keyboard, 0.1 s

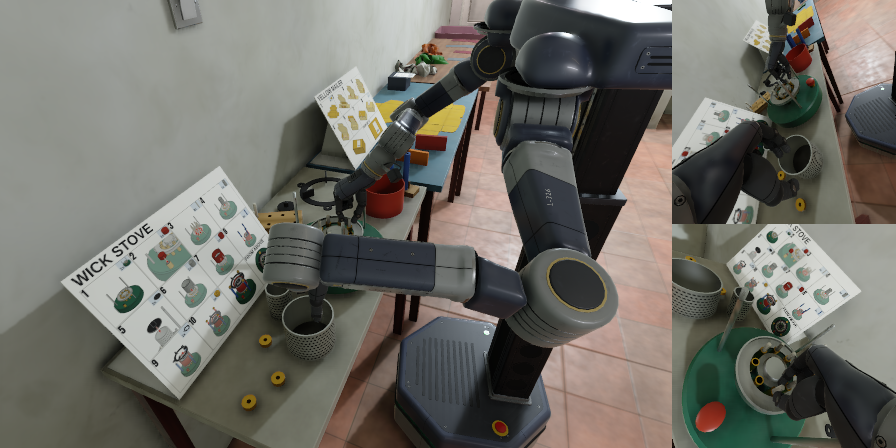R 11 576 801, -3 100 -1, -99 -3 -12, 1, tips 16 36 124, 17 59 125, 6 45 63, -10 42 56, -22 42 51. L -54 497 447, 0 100 0, 6 0 -100, 39, tips 15 -20 124, 23 -73 126, 6 -74 126, -10 -40 65, -21 -39 60. Base. Camera 700, -3 59 80, 100 4 0

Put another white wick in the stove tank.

R> a1 r13 z5 index 0 1 0
